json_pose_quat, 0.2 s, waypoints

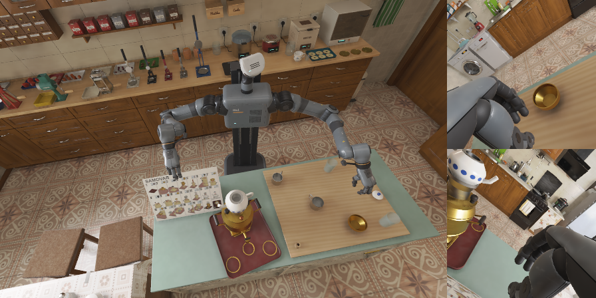R 504 -372 344, 18 3 -98, 97 17 18, 28, tips 17 25 123, 26 69 125, 6 69 124, -13 40 66. L 543 559 197, 1 1 -100, -92 -40 -1, 24, tips 16 -26 123, 25 -67 125, 6 -67 125, -13 -40 67. Base. Camera 1034 -65 1238, -60 -7 -80, -1 100 -8
{"right": {"position": [0.504, -0.372, 0.344], "rotation": [0.059, 0.639, 0.763, 0.071], "gripper": 0.028, "thumb": [0.017, 0.025, 0.123], "index": [0.026, 0.069, 0.125], "middle": [0.006, 0.069, 0.124], "ring": [-0.013, 0.040, 0.066]}, "left": {"position": [0.543, 0.559, 0.197], "rotation": [0.008, -0.837, 0.547, -0.001], "gripper": 0.024, "thumb": [0.016, -0.026, 0.123], "index": [0.025, -0.067, 0.125], "middle": [0.006, -0.067, 0.125], "ring": [-0.013, -0.040, 0.067]}, "base": [0.000, 0.000, 0.000]}

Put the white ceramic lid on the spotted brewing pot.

{"right": {"index": [0.026, 0.069, 0.124]}, "left": {"position": [0.531, 0.621, 0.173], "rotation": [0.008, -0.862, 0.507, -0.001], "gripper": 0.025, "ring": [-0.013, -0.040, 0.066]}}
